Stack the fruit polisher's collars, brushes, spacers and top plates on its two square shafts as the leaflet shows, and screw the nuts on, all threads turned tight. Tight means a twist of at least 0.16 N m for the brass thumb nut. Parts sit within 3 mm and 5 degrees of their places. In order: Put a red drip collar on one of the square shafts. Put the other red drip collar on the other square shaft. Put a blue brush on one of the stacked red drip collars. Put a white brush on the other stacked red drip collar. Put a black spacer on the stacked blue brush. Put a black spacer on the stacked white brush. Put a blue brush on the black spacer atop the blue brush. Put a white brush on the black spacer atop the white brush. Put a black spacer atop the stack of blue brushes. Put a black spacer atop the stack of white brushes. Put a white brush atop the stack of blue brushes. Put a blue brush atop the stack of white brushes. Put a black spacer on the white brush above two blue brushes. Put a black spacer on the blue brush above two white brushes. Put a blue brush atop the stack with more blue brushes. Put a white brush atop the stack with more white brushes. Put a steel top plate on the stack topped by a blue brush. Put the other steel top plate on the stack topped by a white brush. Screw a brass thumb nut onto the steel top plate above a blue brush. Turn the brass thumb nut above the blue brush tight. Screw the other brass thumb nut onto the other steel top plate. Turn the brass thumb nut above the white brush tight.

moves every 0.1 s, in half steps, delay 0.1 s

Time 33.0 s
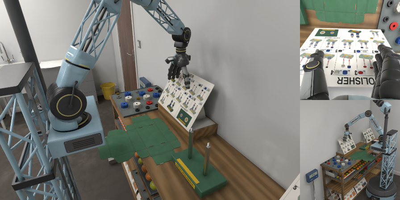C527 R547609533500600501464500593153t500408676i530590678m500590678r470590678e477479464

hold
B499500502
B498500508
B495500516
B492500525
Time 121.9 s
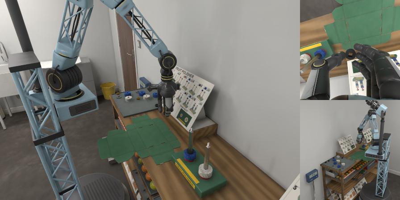C527 R525627470499600500486500599029t500476675i530519677m500527679r470518677e446474466

R551472405499480498500
R551474405500480500500
R551474405500480500500
R551476405499480498500
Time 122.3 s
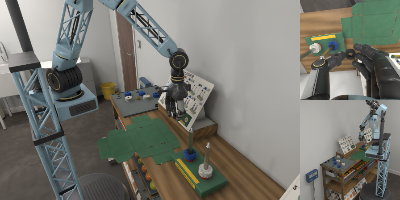C527 R536621450499600501471499596028t500476675i530518677m500527679r470518677e449478456

R552478407499480498500
R551480405499480498500
R551482405499480498500
R551484405499480498500
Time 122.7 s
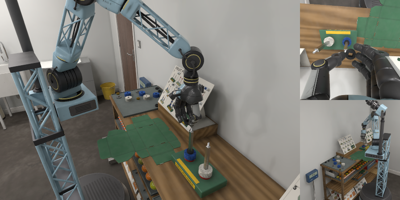C527 R546616432500600501459499591028t500476675i530518677m500527679r470518677e451482448

R551488405500480500500
R548498412500482500500
R543508422499484498500
R529516448497490499500
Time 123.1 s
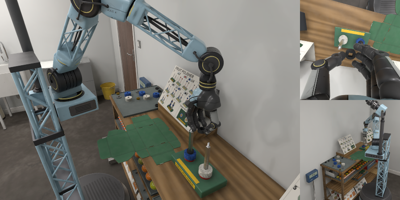C527 R556614412499600501446499584028t500476675i530518677m500527679r470518677e457492437

R513520472
R505514492
hold
hold
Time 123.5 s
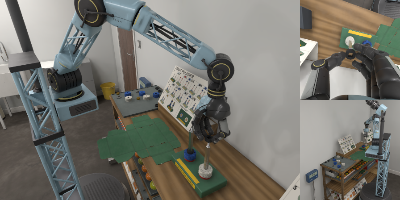C527 R561618405499600500442499582028t500476675i530518677m500527679r470518677e461498433

R501500502499500498500
hold
R498500501
hold
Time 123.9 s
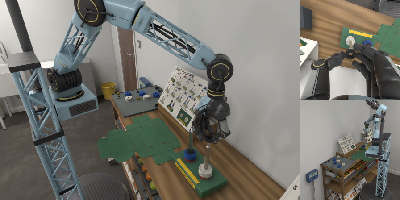C527 R561618405500600500442500582028t500476675i530518677m500527679r470518677e461498433

R500508500501500502500
R500518500504502502500
R500526500504502502500
R498530501
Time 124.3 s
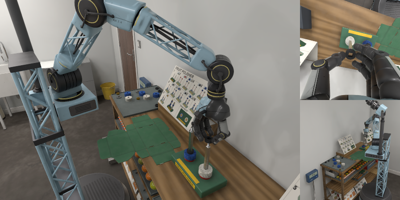C527 R561619405499600501443499582028t500476675i530518677m500527679r470518677e461499432

R499526503501500502500
R501522502
R500520500
R499520498
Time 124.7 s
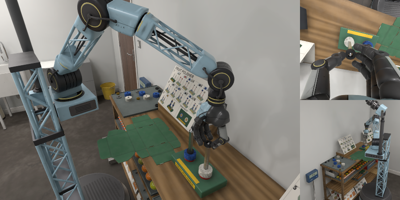C527 R561626405498600502443497582028t500476675i530518677m500527679r470518677e464502431

R500526500500510500500
R500536500500522500500
R499540498500530500500
R497538499499532498500
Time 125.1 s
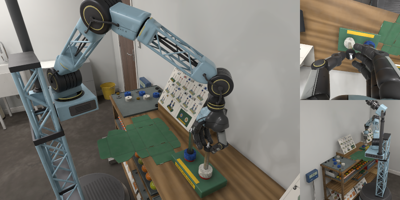C527 R561632405498600503452497588028t500476675i530518677m500527678r470518677e466505431

R497542499501520494500t500506499
R496548500505502490500
R494550499510494479500
R492546498514496470500
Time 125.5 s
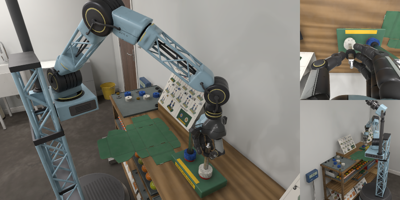C527 R561639405502600504461497592029t500475675i530518677m500527678r470518677e466506429

R492544498516498466500
R492542498516498466500
R493542497515498469500
R493540497513500472500
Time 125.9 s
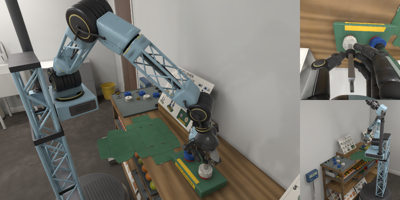C527 R560648405524596514458497591029t500474676i530518677m500526678r470518677e456508416

R494532499507500481500
R497522499
R498512501
hold
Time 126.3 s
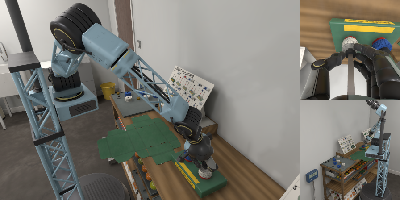C527 R560655404536591519457497590029t500474676i530518677m500526678r470518677e450514405

hold
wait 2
R500500500t500506498m500492498
Rt500501500m500498500
Rt500499500m500501500
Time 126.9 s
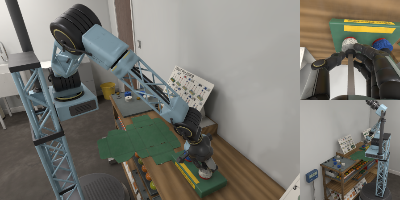C527 R560655404536591520457497590030t500474676i530518676m500527678r470518677e450514405

R500498500i500501500r500501500
R500486500499500503500t500499500i500502500m500501500r500502500
R500470500497500509500t500499500
R504458502491500520500t500496500i500504500m500503500r500505500
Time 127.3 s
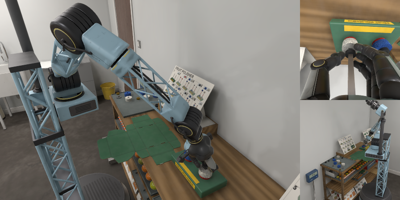C527 R559652404533592519458497590033t500472676i530519677m500529679r470519677e450512407

R504456502486498530500t500493500i500510501m500507500r500511501
R507454503482498535500t500491499i500514501m500510499r500514501
R506452501482498538500t500490499i500515501m500511499r500515501
R504448502484500534500t500489500i500514501m500511500r500514501
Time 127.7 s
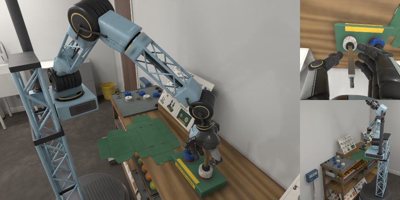C527 R560643404511599509457496590051t500464676i530532678m500538678r470532678e462506423

R502442503486500526500t500489500i500513500m500511500r500512500
R495422510491496515500i500509500m500506500r500508500
R487406525m500502500
R473410546499494503500m500499500r500502500
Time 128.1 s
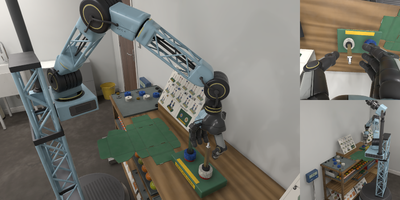C527 R559630406499600503456497590069t500455676i530544678m500547678r470543678e465503431

R462424567498494501500m500498500
R457446585498494501500
R452462595500494500500
R451480601501492502500
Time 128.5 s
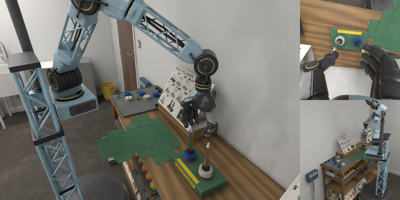C527 R550615424500600502452498588069t500453676i530545678m500545678r470544678e453486443

R452490602501492502500
R454498606501494502500
R455504607501494502500
R457508606501494502500
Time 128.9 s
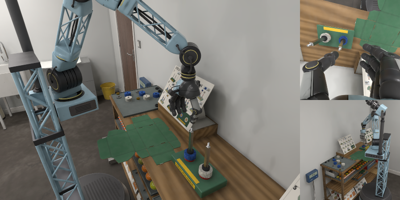C527 R541614443499600501448499586069t500453676i530545678m500545678r470544678e448479451

R460510607501494502500
R461512606500494500500
R462514608502494499500
R464516607503494501500
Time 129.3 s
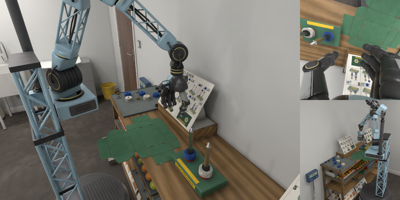C527 R531617469500600501444499583069t500453676i530545678m500545678r470544678e443473463

R467518607501494502500
R468518609500492500500
R468520609500492500500
R470520608500494500500
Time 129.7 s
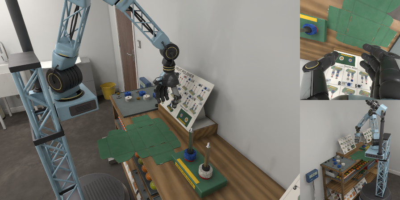C527 R525620489500600501440499580069t500453676i530545678m500545678r470544678e443471470

R471520607501494502500
R475520609500494500500
R473522610500494500500
R476522611502494499500
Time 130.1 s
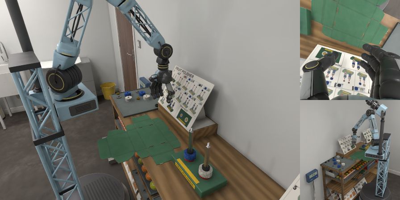C527 R519625512499600500437499578069t500453676i530545678m500545678r470544678e446471479

R478524610502494499500
R479524608500494500500
R481524610500492500500
R482524612502492499500
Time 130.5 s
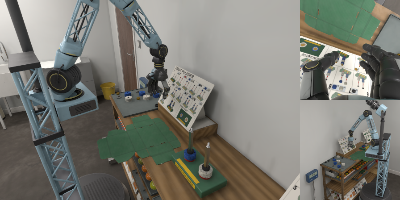C527 R514630535500600500434500575069t500453676i530545678m500545678r470544678e451473490

R483524611502494499500e533524548
R485524610500494500500e534526552
R488524610500494500500
R489524612502494499500
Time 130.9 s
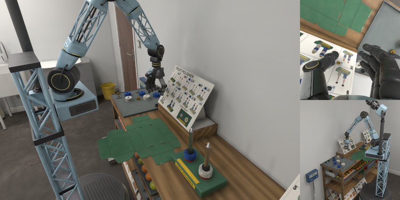C527 R510636562499600500430500571069t500453676i530545678m500545678r470544678e460480505

R491526611502494499500
R492528610502492499500
R493528611500492500500
R495528610500494500500
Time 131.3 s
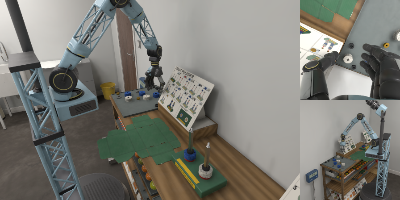C527 R508642586499600500426500567069t500453676i530545678m500545678r470544678e466488520

R497530609502494499500
R500534607502494499500
R503538608502494499500
R503544605502494499500
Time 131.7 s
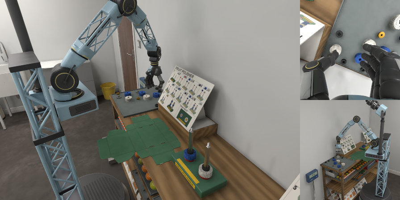C527 R508648606499600500424500565069t500453676i530545678m500545678r470544678e470496531

R505550599502494499500
R505558582501494497500
R507562562501494497500
R506550534
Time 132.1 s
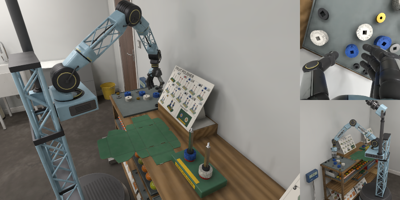C527 R509659626499600499421500561069t500453676i530545678m500545678r470545678e474510546

R503534512
R501516502
hold
R500500500
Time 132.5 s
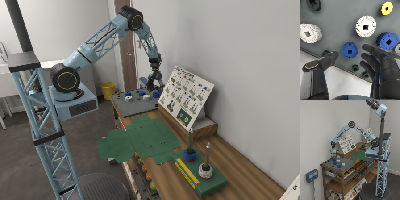C527 R509665629500600500420500561069t500453676i530545678m500545678r470545678e476517552

hold
hold
hold
R500508500
R500518500
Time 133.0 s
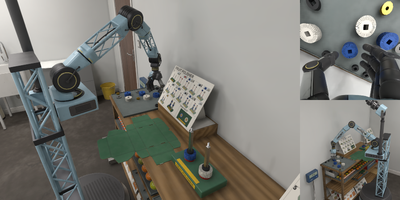C527 R509665629500600500420500561069t500453676i530545678m500545678r470545678e476517552

R500526500
R500528500
R499520498
R502512499
